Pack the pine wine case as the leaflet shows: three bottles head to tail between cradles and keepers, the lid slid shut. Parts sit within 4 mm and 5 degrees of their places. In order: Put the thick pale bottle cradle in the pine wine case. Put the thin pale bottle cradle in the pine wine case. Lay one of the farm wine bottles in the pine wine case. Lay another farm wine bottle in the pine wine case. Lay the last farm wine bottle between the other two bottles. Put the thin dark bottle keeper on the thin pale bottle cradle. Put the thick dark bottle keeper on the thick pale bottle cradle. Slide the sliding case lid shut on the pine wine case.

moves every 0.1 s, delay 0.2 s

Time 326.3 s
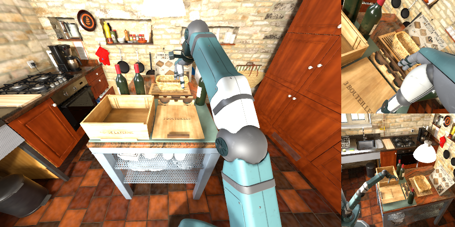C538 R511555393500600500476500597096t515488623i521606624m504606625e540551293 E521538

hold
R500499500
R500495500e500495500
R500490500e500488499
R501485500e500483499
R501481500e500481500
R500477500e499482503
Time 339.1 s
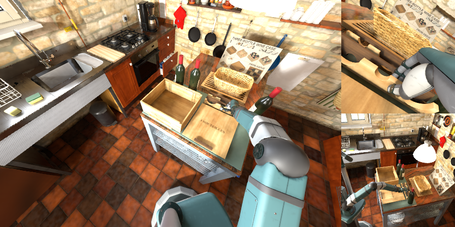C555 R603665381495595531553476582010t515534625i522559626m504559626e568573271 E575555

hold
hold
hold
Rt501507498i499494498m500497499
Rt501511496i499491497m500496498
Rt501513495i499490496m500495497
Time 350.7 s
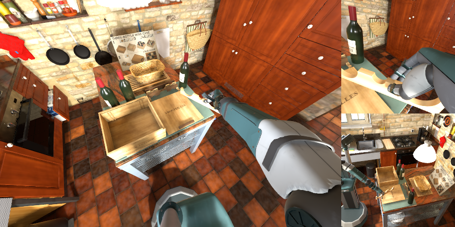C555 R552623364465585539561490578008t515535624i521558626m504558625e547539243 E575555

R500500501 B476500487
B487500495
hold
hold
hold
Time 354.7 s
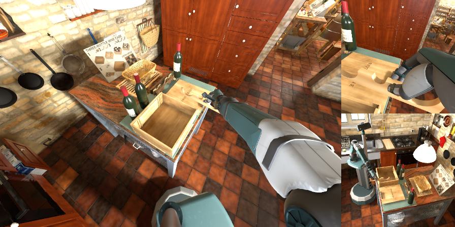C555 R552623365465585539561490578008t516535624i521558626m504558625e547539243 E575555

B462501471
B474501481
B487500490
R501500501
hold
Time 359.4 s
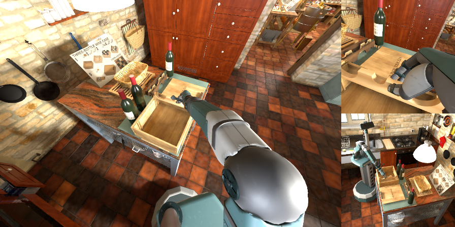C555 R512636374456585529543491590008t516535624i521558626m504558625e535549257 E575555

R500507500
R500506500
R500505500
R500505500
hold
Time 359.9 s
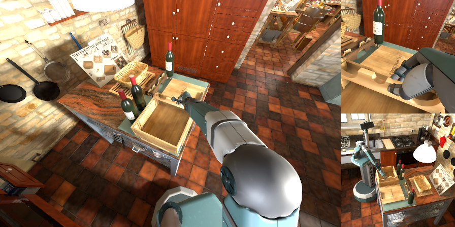C555 R512639374455585529543492590008t516535624i521558626m504558625e535551258 E575555

hold
hold
R500505499
R500512499501500500500
R500516499
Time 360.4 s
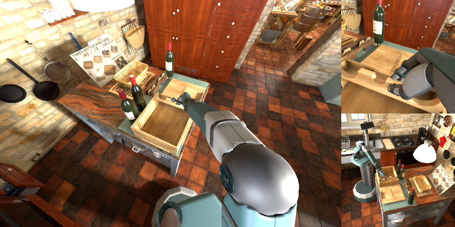C555 R512641374455585529543492590008t516535624i521558626m504558625e535551259 E575555

R500518499
R500519499
R500520500501500501500
R500519500
R500519499
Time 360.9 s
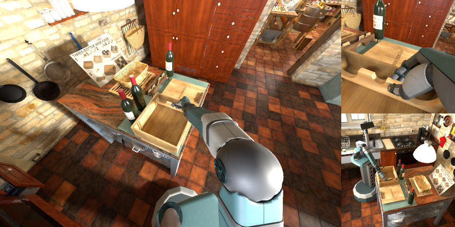C555 R512651374455584530544491590008t516535624i521558626m504558625e535556263 E575555

R500518499501500500500
R500517499
R500513500
R500509500
R500504500
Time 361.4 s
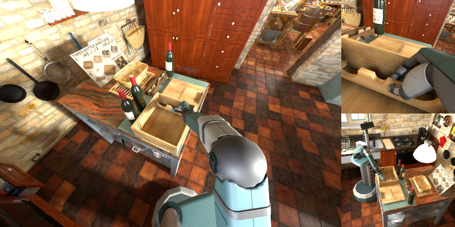C555 R512661374455584531544490589008t516535624i521558626m504558625e534560267 E575555

hold
hold
Rt502514495i499491497m500496498
Rt501505498i500497499m500498499
Rt500499500i500501500m500501500
Rt500497500i500503500m500503500
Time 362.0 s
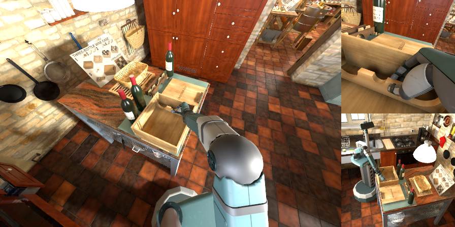C555 R512662374455584531544490589008t516535624i521558626m504558625e534561268 E575555

Rt500496500i500505500m500506500
Rt500495500i500507500m500508500
Ri500504500m500508500
Rt500499500m500507500
R501499501m500507500
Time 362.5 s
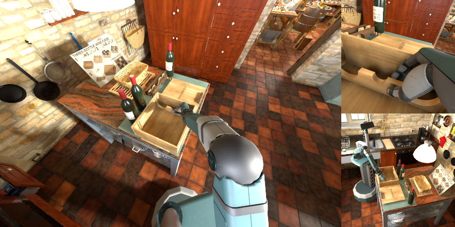C555 R512662374455584531544490589019t515529624i521565626m504561625e534561268 E575555

Rm500508501
hold
Rm500508501
Rm500509501
Rm499509502
hold
Rm499510502
hold
R500497503
R500491503
R500483503m499510502
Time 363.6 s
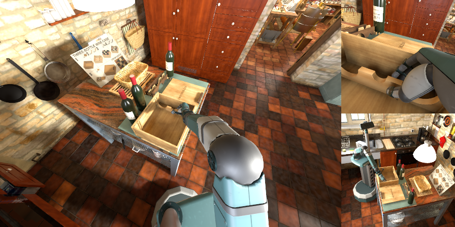C555 R513662373455584531543490589020t515529624i521565626m504563625e534561268 E575555

R500472503
R499463503
R499454503m500510501
R498452500m501500500
R498452492502497497500m501493499
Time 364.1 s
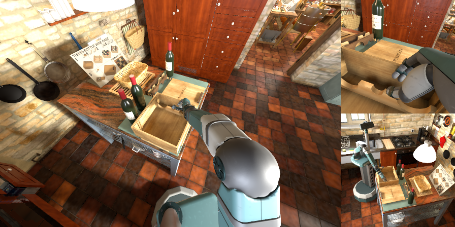C555 R513647374455583532544490589024t515529624i521565626m503572627e535553261 E575555

R500457484505495494500
R503470478508494492500m500495499
R503484473510493490500
R503491471510492489500
R503492471510492488500
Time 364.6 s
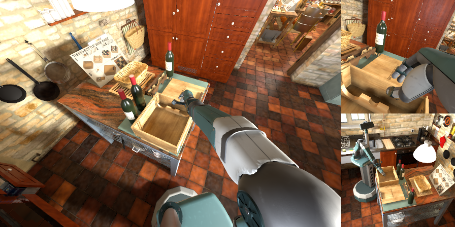C555 R514628365462584538534475591021t515529624i521565626m504565626e537542247 E575555

R503492471510493488500
R503492471510493488500
R502492471510494488500
R503493471511494488500
R503493471511495488500
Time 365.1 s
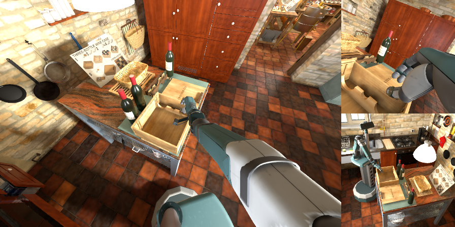C555 R517623349475583551513451586021t515529624i521565626m504565625e538535234 E575555

R503493472510495488500
R503493474509496489500
R502494477508497490500
R502496483506498492500
R501498490504499495500
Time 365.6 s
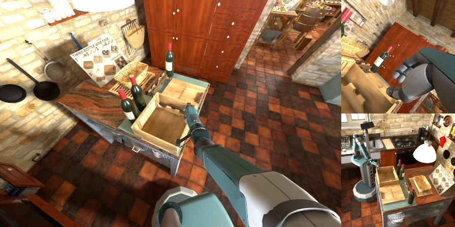C555 R520619335488575565494434575021t515529624i521565626m504565625e539531223 E575555

R500499495
hold
R500500500500500500500
hold
hold
B504500503
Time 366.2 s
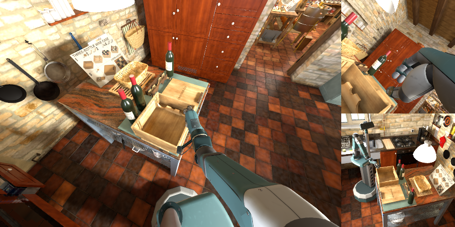C555 R520618332491573568490432572021t515529624i521565626m504565625e539531221 E575555

B511500509
B520500516
B528501522
R500500500 B535501529
B542501533
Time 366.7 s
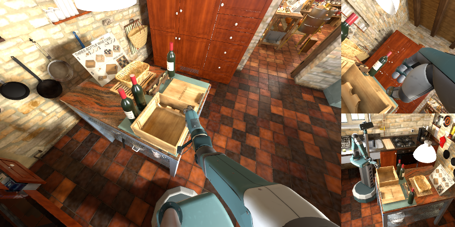C555 R520618332491573568490432572021t515529624i521565626m504565625e540531221 E575555

B549502538
B554502543
B558502546
R499500500 B563503550
B566503553
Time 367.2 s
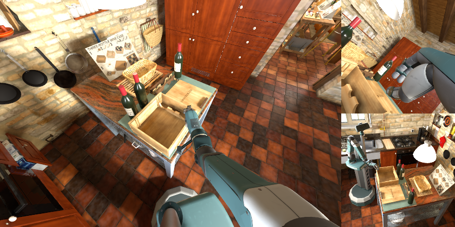C555 R520618332490573568490432572021t515529624i521565626m504565625e540531221 E575555

B568503553
R500500500500500500500 B569504555
R499500500 B570504556
B569504554
B567503552
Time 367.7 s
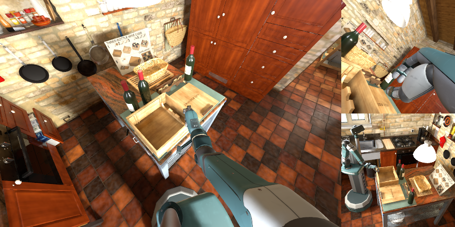C555 R520618332490573568490432572021t515529624i521565626m504565625e540531221 E575555

B564503549
B561503548
B556503545
B550502540
R499500500 B545502534
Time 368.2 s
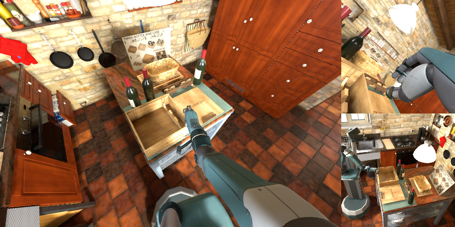C555 R520618332490573567490432572021t515529624i521565626m504565625e539531221 E575555

B538502530
B531501524
B524501516
R500500499 B516501511
B507501506
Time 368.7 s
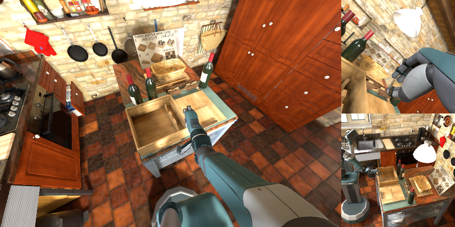C555 R520618332490573567490432572021t515529624i521565626m504565625e539531221 E575555

hold
hold
hold
hold
hold
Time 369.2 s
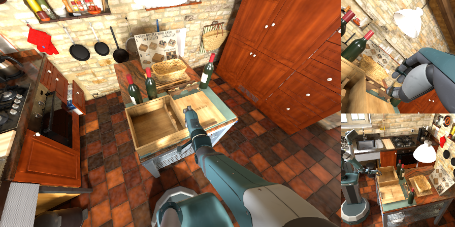C555 R520618332490573568490432572021t515529624i521565626m504565625e539531221 E575555

R500500500
hold
hold
B501500501
B505500504
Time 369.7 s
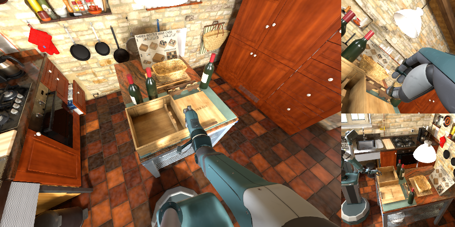C555 R520618332491573568490432572021t515529624i521565626m504565625e539531221 E575555

B513500510
B522500515
B530500519
B537500524
R500500500 B544501530
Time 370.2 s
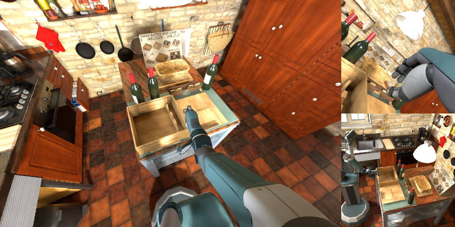C555 R520618332491573568490432572021t515529624i521565626m504565625e540531221 E575555

B550501537
R500500500 B556502542
B560502547
B564502549
B567503552
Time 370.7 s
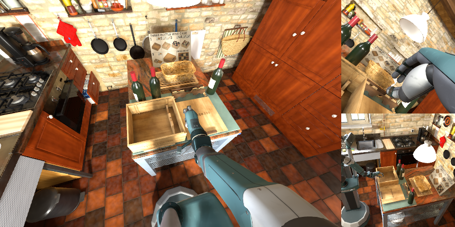C555 R520618332490573568490432572021t515529624i521565626m504565625e539531222 E575555

B568503555
B569503554
B569503554
B567503553
R499500500 B565503551
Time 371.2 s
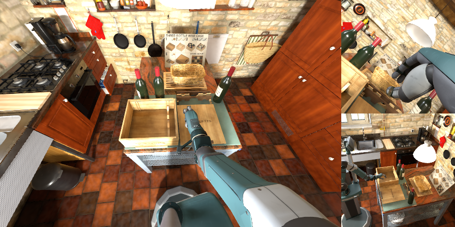C555 R520618332490573568490432572021t515529624i521565626m504565625e539531221 E575555

B562503549
B557503545
B553502541
R499500500 B547502536
B540502531
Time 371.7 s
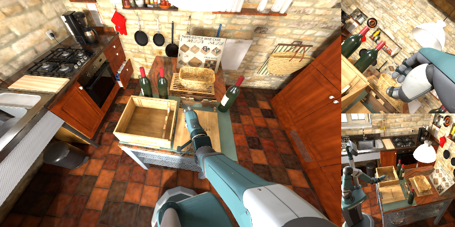C555 R520618332490573567490432572021t515529624i521565626m504565625e539531221 E575555

B533501525
B525501518
B517501513
R500500499 B509501507
hold
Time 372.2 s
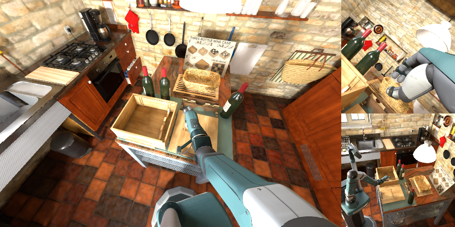C555 R520618332490573567490432572021t515529624i521565626m504565625e539531221 E575555

hold
hold
hold
hold
hold
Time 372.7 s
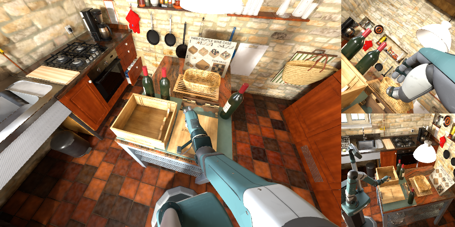C555 R520618332491573568490432572021t515529624i521565626m504565625e539531221 E575555

hold
hold
hold
R505501505498501500500t500501500i500497500m500499500 B500500500
R511504513496503500500t500507498i500493498m500497499
